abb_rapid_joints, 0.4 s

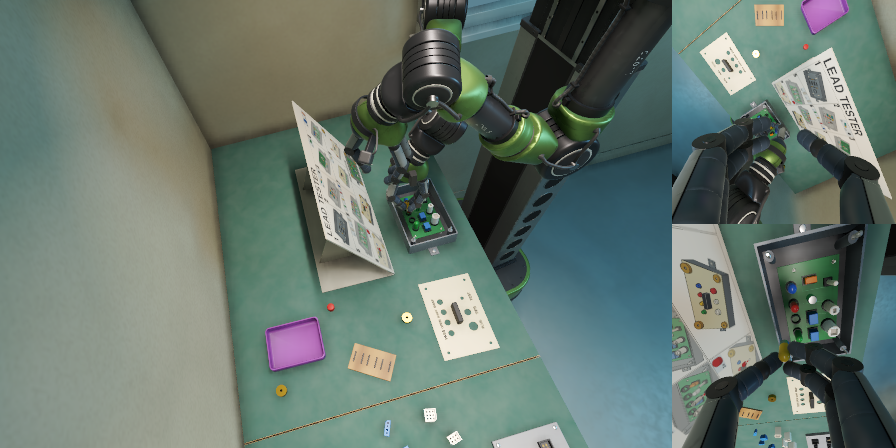R joints -60 -10 101 -38 -72 -97, 316 73 125, 5 18 -98, -97 22 -1, 2, tips 0 -10 145, 12 12 146, -12 6 145. L joints -8 -1 138 23 -102 155, 422 129 377, 0 0 -100, 71 -71 0, 28, tips 0 23 145, 12 -22 147, -12 -22 147. Torso joints 792. Base. Camera 615 533 926, -12 -51 -85, -92 38 -9
T_ROB_R: MoveAbsJ [-60.1,-10.4,101.0,-37.6,-71.6,-97.0], vmax, fine, tool0;
T_ROB_R: g_MoveTo 1.6;
T_ROB_R: Set_thumb [0.0,-9.7,145.2];
T_ROB_R: Set_index [11.5,12.4,146.4];
T_ROB_R: Set_middle [-11.5,5.6,145.4];
T_ROB_L: MoveAbsJ [-8.4,-1.1,137.6,23.0,-101.7,155.1], vmax, fine, tool0;
T_ROB_L: g_MoveTo 28.3;
T_ROB_L: Set_thumb [0.0,23.1,145.1];
T_ROB_L: Set_index [11.5,-22.4,146.9];
T_ROB_L: Set_middle [-11.5,-22.3,146.6];
Set_torso [791.9];
Set_base [0.0,0.0,0.0];

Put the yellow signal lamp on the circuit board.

T_ROB_R: MoveAbsJ [-63.0,-9.2,90.7,-37.6,-61.7,-105.8], vmax, fine, tool0;
T_ROB_R: g_MoveTo 0.0;
T_ROB_R: Set_thumb [0.0,-6.9,144.1];
T_ROB_R: Set_index [11.5,6.1,144.0];
T_ROB_R: Set_middle [-11.5,5.6,144.7];
T_ROB_L: g_MoveTo 28.4;
T_ROB_L: Set_thumb [0.0,23.2,145.1];
T_ROB_L: Set_index [11.5,-22.5,146.8];
T_ROB_L: Set_middle [-11.5,-22.4,146.5];
Set_base [0.2,0.0,0.0];
